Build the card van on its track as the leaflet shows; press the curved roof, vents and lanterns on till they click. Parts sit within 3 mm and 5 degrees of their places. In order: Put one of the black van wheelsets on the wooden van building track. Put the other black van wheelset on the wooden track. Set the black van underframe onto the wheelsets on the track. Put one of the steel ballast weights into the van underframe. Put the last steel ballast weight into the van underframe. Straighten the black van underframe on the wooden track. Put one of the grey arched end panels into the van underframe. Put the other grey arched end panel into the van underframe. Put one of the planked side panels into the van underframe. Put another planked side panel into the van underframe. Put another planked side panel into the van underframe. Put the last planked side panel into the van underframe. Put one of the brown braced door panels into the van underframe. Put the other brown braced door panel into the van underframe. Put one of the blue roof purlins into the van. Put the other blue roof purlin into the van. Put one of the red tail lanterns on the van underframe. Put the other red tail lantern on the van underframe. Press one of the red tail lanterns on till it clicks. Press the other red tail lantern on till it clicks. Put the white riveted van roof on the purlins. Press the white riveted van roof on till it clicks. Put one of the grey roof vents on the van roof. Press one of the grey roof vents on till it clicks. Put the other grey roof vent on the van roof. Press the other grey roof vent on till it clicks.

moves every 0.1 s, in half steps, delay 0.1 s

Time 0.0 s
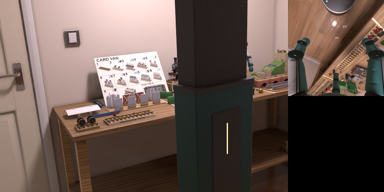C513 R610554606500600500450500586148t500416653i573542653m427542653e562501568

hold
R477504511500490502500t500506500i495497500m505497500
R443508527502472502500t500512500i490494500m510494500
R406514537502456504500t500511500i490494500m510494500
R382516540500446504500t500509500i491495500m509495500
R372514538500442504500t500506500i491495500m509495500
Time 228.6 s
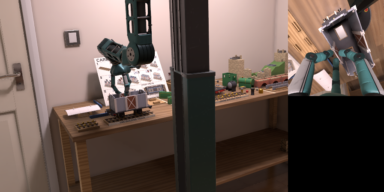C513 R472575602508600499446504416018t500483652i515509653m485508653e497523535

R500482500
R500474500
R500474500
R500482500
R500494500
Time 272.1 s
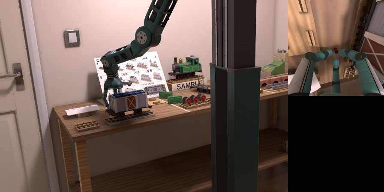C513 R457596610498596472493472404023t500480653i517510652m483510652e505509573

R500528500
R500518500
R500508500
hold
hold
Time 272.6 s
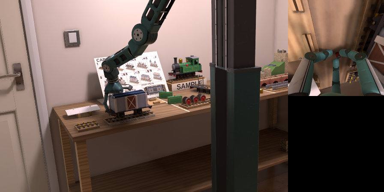C513 R457601611498596472493472404023t500480653i517510652m483510652e502507575

Rt500502500i498499500m501499500
Rt500505500i496498500m504498500
Rt500505500
Rt500505500i496498500m504498500
Rt500502499i498499499m502499499
Rt500502498i497498498m503498498
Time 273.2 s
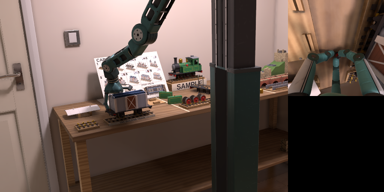C513 R457601611498596473493472404013t500486652i513508653m487508652e502507575

Rt500503499i496498498m504498498
hold
hold
hold
hold
R500482500
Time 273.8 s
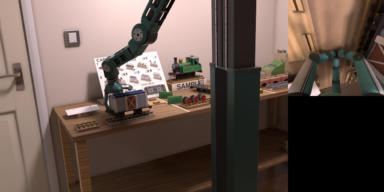C513 R457601610498596473493472404010t500489651i513507652m487507652e502507575

R502460499
R511438503500506500500
R527424507500512500500
R551412512498524501500
R575406516496534501500
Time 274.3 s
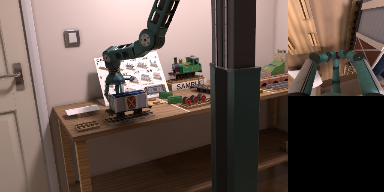C513 R463585612495596473485473405010t500489651i513507652m487507652e513514569

R593406511494542502500
R602412500494546500500
R610428483492548500500
R614448469490552503500
R604486458491558505500
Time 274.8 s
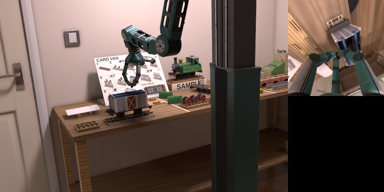C513 R489564610481594473449467421010t500489651i513507652m487507652e529520561

R587524456492562502500
R554566470496560501500
R521590488498554501500
R503588497498540499500
R500566500499524498500
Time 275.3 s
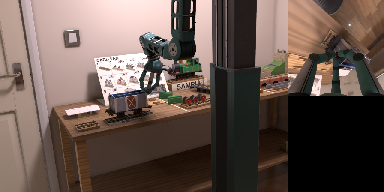C513 R501579604468593482418463456010t500489651i513507652m487507652e538522550

R500536500
hold
R500500500500500500500
hold
hold
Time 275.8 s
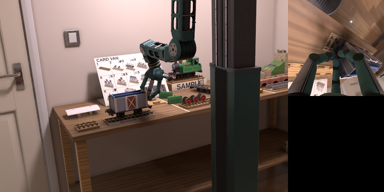C513 R501584604467593484416463459010t500489651i513507652m487507652e539522550

R498502501
R498506501
R500508500
R500506500
R500506500
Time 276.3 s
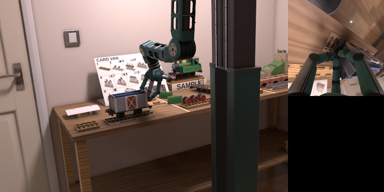C513 R500585604467593484416464459010t500489651i513507652m487507652e538522550

hold
R500504500
hold
hold
hold
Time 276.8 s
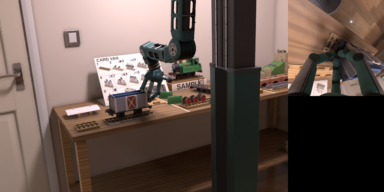C513 R500586604467593484416464459010t500489651i513507652m487507652e538522550

Rt500499500
Rt500496501i499500500m500500499
Rt500493501i502501500m497501500
Rt500493501i503502501m497502501
R502500499i503502500m497502501
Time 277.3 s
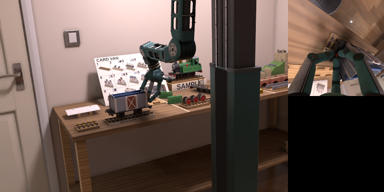C513 R500586604467593484416464459017t500483652i514508652m485508652e538522550

hold
hold
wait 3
R500496500
R501492502
R502484501
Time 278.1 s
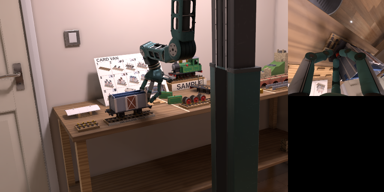C513 R500586604467593484416464459021t500481653i516510652m483510653e539522550

R505476503
R509470504
R509468504
R505478503
hold
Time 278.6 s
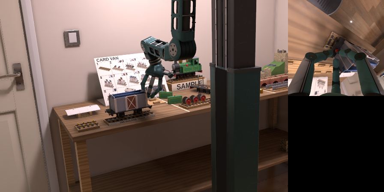C513 R502579605467593484416464459022t500481653i516510652m483510653e539522550

hold
R500500500
R505500505t500499500
R527500528503498495500
R549498555507494488500
R570498578510490483500
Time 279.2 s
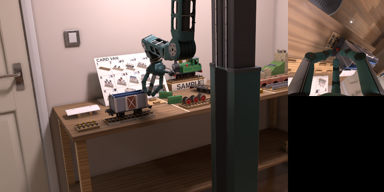C513 R506579609470594485416466458022t500481653i516510652m483510653e538522552

R582498589511486480500
R588498596513482480500
R590498595512480478500
R590498595512476478500
R590498595512472478500
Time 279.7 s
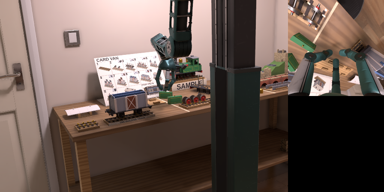C513 R528578633489599491419485443022t500480653i516510652m483510653e537520565

R590498595510470478500
R588498596510468478500
R588498598509464479500
R588498598508462477500
R588498598505460476500
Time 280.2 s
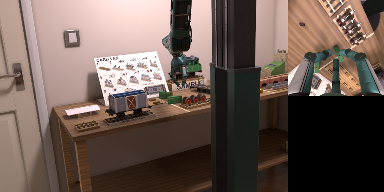C513 R552578658509600498438504421022t500480653i517510652m483510653e540514581

R585498594504458476500
R576498584502462479500
R563498569501468483500
R537500541501480489500
hold
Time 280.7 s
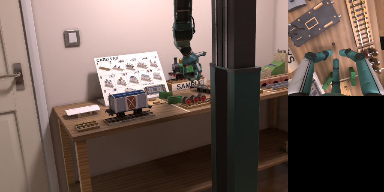C513 R573577679527596504468513406022t500480653i517510652m483510653e546504598

hold
R498498499
R498500499
R500510500e499512498
R500526500e500526500
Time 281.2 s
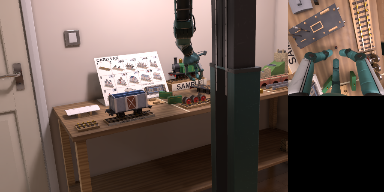C513 R573578680527596505469514406022t500480653i517510652m483510653e546505598

R500542500e501536502
R498552501e501538504
R498550501e501540504
R500544500e501542502
R500540500e500542500
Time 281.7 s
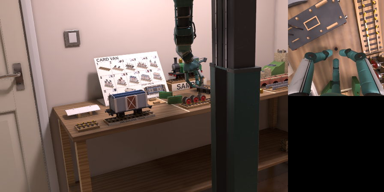C513 R573589680527596505469514406022t500480653i517510652m483510653e546515599

R500534500e501544496
R500518500e500538494
hold
hold
hold
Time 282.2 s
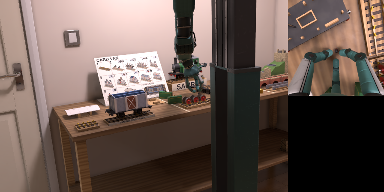C513 R573595680527596505469514406022t500480653i517510652m483510653e546522598

hold
R501518498
R501532498
R502532499
R501522502
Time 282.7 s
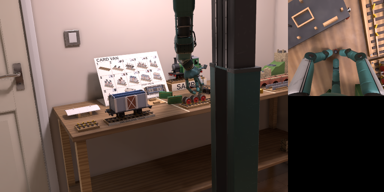C513 R573599680527596505469514406022t500480653i517510652m483510653e547520600

hold
hold
hold
hold
Rt500503500i498499500m503498500
Rt500505500i496498500m505497500
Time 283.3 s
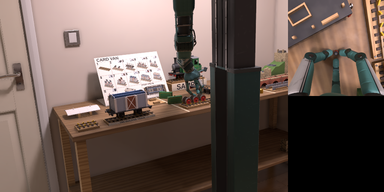C513 R573601680527596505469514406022t500480653i516510652m483510653e547519601

Rt500505500
Ri498499500m502499500
Rt500503498i496498498m504498498
hold
Rt500503498i496497498m504498498
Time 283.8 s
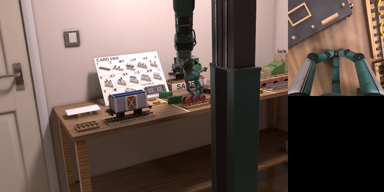C513 R573601680527596505469514406012t500485652i513508652m489506652e547519601

Rt500503499
hold
hold
R497480497
R489462491
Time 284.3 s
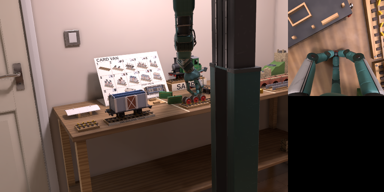C513 R573601680527596505469514406010t500485652i513507652m492505651e547520600

R462456469502502501500
R437460447504504501500
R420462431504504499500
R409458422504502499500
R402456418504502499500
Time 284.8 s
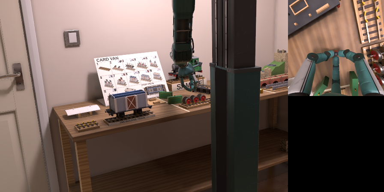C513 R559590668527596508468517407010t500485652i513507652m492505651e539533579

R399456415504500499500
R399456415
R399458415502496499500
R397458415501494498500
R396462413499492498500
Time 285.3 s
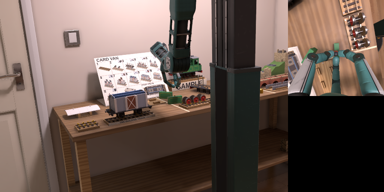C513 R533578646528595512470521407010t500485652i513507652m492505651e535538561

R395464416499490498500
R394468414499488498500
R394472414499484496500
R394474412497482497500
R394476412497482497500
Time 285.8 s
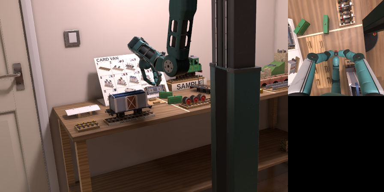C513 R506569624529594516482522404010t500485652i513507652m492505651e531539554

R392480412497480497500
R392484412496480495500
R389486411496480495500
R389486411496480495500
R389486411496480495500
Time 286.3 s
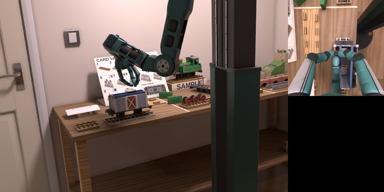C513 R478564601530593520501521402010t500485652i513507652m492505651e518536552

R392494414499484496500
R400514418499492498500
R421542435499504498500
R455576465498516501500
R483592490498520501500
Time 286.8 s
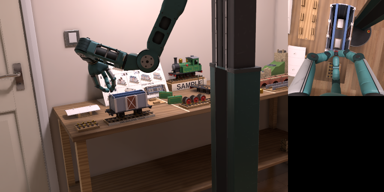C513 R454569581533592521508520402010t500485652i513507652m492505651e501530547

R496584501499516502500
R501556502501510502500
R500526500
hold
hold
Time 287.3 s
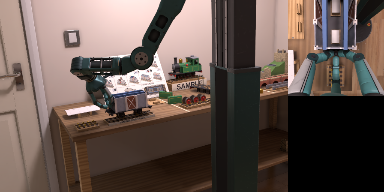C513 R453584581534592518497520402010t500485652i513507652m492505651e499528548

hold
hold
hold
R501498502
hold
hold
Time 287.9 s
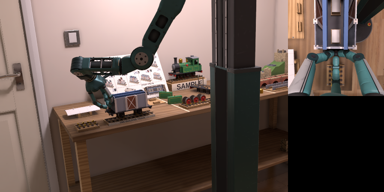C513 R453584581534592518497520402010t500485652i513507652m492505651e499529548

hold
R501504502
R501510504
R501510502
R500508500
R500506500
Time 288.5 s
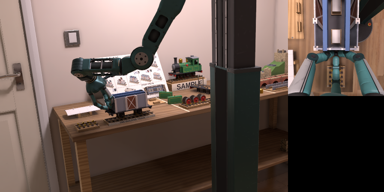C513 R453586581534592518497520402010t500485652i513507652m492505651e499529548

R500506500
hold
hold
hold
hold
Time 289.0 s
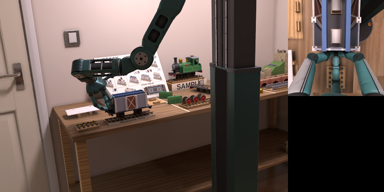C513 R453586581534592518497520402010t500485652i513507652m492505651e499529548

Ri497498499
Rt500501500i499499500
R498500501t500499500i501500500
Rt500499500m499501500
Rt500498499i502501499m498501500
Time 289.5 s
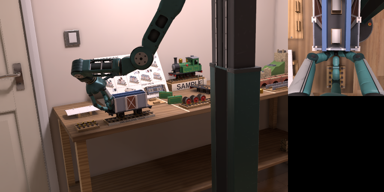C513 R453586581534592518497520402011t500484653i514508652m492505651e498528548

Rt500498499m497502500
Rt500498500i502501500
Rm496502501
Rm496503502
Rt500499500m496502501
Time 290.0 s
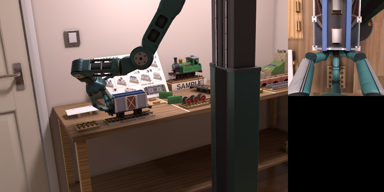C513 R453586581534592518497520402018t500482652i516509652m487507651e498528548

Rm497502501
hold
hold
R499496498
R499492498
R497486497
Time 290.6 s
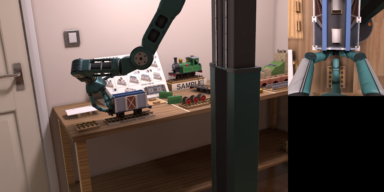C513 R453586581534592518497520402020t500481652i516509652m484509652e498528548

R495478497
R493468496
R491466496
R493478498
hold
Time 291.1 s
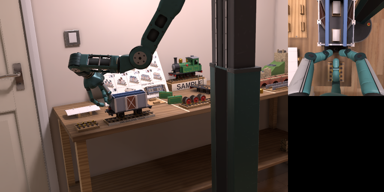C513 R451579580534592518497520402020t500481652i516509652m484509652e497528548

hold
hold
R500470500
R500446500
R502458499
R502486499
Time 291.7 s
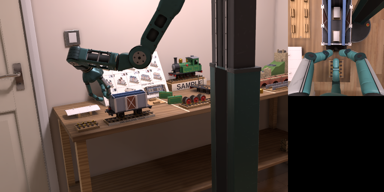C513 R451572580534593518497520402020t500481652i516509652m484509652e497528548

hold
hold
R500500500t500495500i505503500m495503500
Rt500489500i510506500m490506500
Rt500484500i514508500m486508500
Rt500482500i516509500m484509500
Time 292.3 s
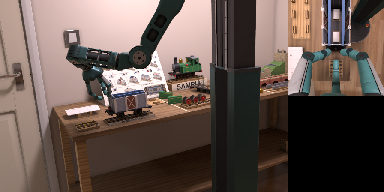C513 R451571580534592518497520402040t500471652i524514652m476514652e497527548

Rt500482500i517510500m483510500
Rt500482500i517510500m483510500
Rt500483500i517510500m483510500
Rt500482500i516509500m484509500
Rt500482500i516509500m484509500
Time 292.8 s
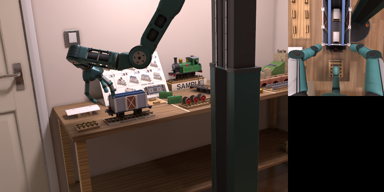C513 R451571580534592518497520402096t500443652i549528652m451528653e497527548

R503496503498498501500t500482500i516509500m484509500
R515482515496492499500t500486500i516509500m484509500
R532472532489482499500t500486501i515509500m485509500
R558470558480468497500t500491500
R573480573477460498500t500492500
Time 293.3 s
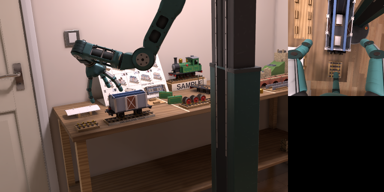C513 R458567587533593514510512401148t500419653i573542653m427542653e504531551

R567504568479464500500t500497499
R552526552485472498500
R526538526
R506538507
R499524498500500500500
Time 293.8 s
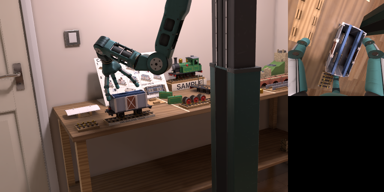C513 R469572598531595510530500405148t500416652i574542653m427542653e516536554

R500508500
hold
hold
R500508500
R500518500501500502500
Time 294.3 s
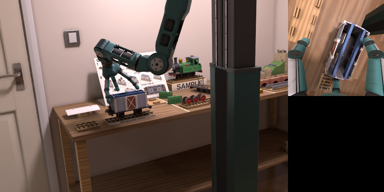C513 R469574598531595510530500405148t500416652i573542653m427542653e516536554

R500520500
R502514499500500500500
R502510501501500498500
R502510501
R500510500i499499500
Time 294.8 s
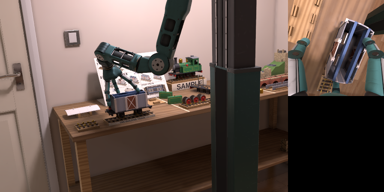C513 R469577598531595510530500405148t500416652i574543652m426543653e517536554

R500512500501500498500i498499500m501499500
R502512499
Ri497498501m502499500
hold
Ri496498502
